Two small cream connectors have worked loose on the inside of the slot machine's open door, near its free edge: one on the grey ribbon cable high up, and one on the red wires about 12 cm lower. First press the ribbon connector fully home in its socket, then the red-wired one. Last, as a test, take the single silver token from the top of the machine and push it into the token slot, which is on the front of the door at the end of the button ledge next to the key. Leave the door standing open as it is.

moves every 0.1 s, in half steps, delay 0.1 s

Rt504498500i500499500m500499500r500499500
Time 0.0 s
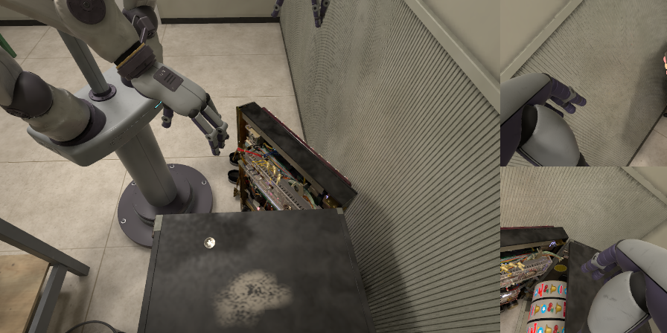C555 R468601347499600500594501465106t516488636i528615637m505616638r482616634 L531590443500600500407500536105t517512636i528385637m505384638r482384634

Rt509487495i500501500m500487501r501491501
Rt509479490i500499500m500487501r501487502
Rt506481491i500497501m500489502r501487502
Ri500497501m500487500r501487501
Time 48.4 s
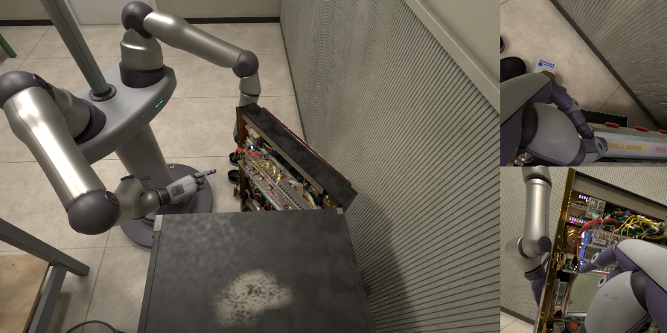C555 R452715389543571556583444508090t527465624i528615637m506527583r489524577 L521756419519546413452427451047t530463637i522453630m506345625r479352619

L507498503507520477500
L505500503507520475500
L505500503507520475500
L506500501507520475500
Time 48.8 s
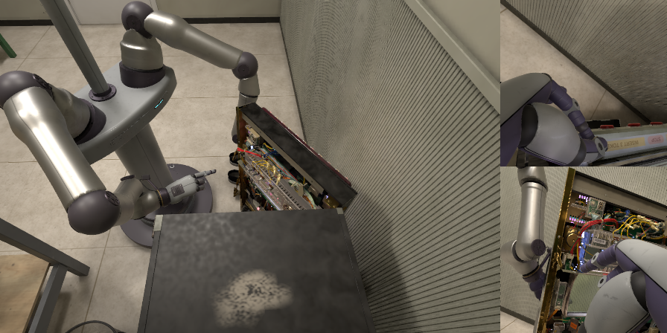C555 R452715389543571556583444508090t527465624i528615637m506527583r489524577 L522756419513548413430442458047t530463637i522453630m506345625r479352619

L506500501507520477500
L504500502507520477500
L504502502507520475500
L502502501507520475500
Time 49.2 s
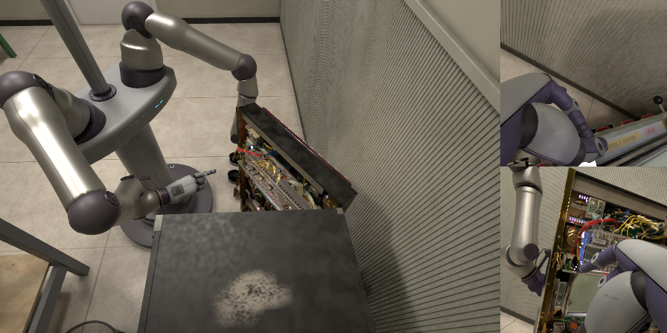C555 R452715389543571556583444508090t527465624i528615637m505527583r489524577 L523756419508551414415459467047t530463637i522453630m505345625r479352619

L503500499507520477500
L503502499507520477500
L501502498507520477500
L500502500507520477500
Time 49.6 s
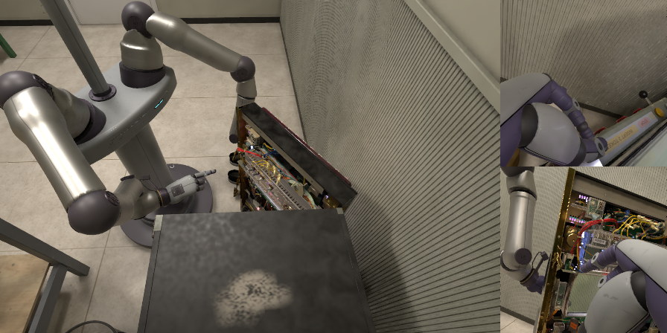C555 R452715389543571556583444508090t527465624i528615637m505527583r489524577 L524757419505554416405478480047t530463637i522453630m505345625r479352619

L502502501506518478500
L501502498504514482500
L498502499504510486500
L498500499502506490500
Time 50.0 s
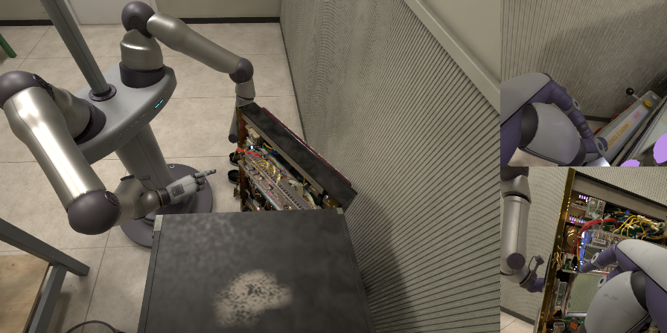C555 R452715389543571556583444508090t527465624i528615637m506527583r489524577 L524757419503557418401492491047t530463637i522453630m505345625r479352619

hold
L500500500500502500500
hold
hold
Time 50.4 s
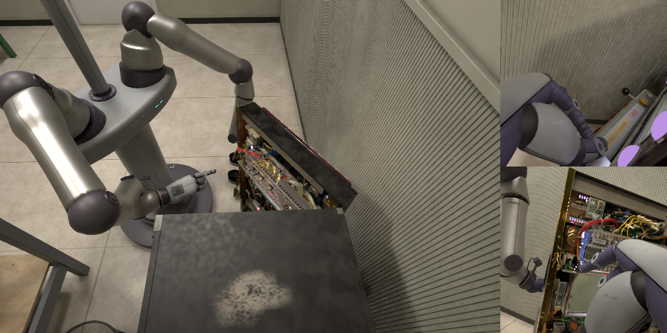C555 R452715389543571556583444508090t527465624i528615637m505527583r489524577 L523757419503557418400494492047t530463637i522453630m505345625r479352619

L498504499
L497506496
L497508496
L498510499
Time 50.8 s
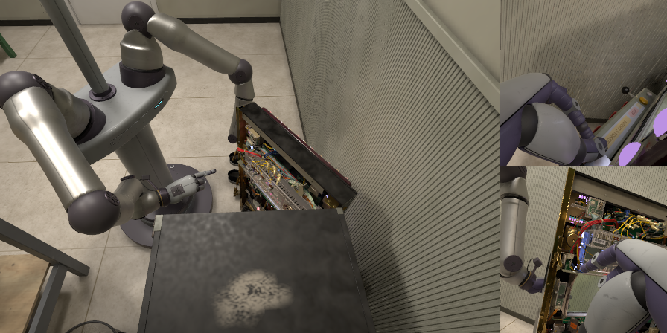C555 R452715389543571556583444508090t527465624i528615637m505527583r489524577 L523758419503557418400494492047t530463637i522453630m506345625r479352619

L498510499
L498510499
L500508500
L500506500
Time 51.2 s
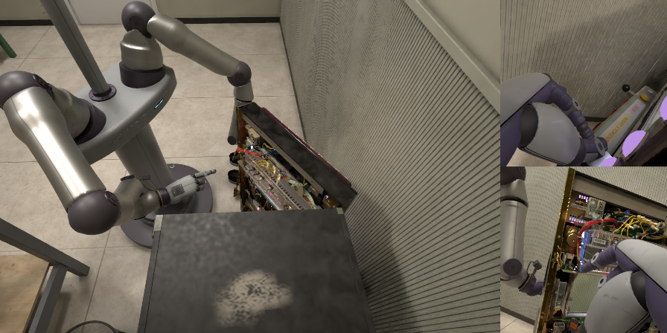C555 R452715389543571556583444508090t527465624i528615637m506527583r489524577 L523760418503557418400494492047t530463637i522453630m505345625r479352619

hold
hold
hold
hold
L498504499
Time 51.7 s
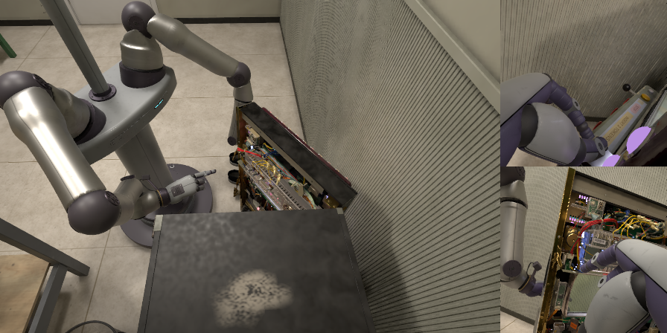C555 R452715389543571556583444508090t527465624i528615637m505527583r489524577 L523761418503557418400494492046t530462637i522454630m505345625r479352619

hold
L497504501
hold
hold
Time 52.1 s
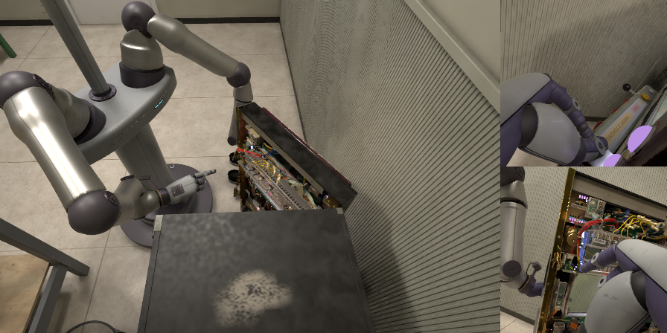C555 R452715389543571556583444508090t527465624i528615637m506527583r489524577 L523761419503557418400494492046t531462637i522454630m505345625r479352619

Lt501509500
Lt504511499
Lt506509499i500505497
Lt505506499i500504497
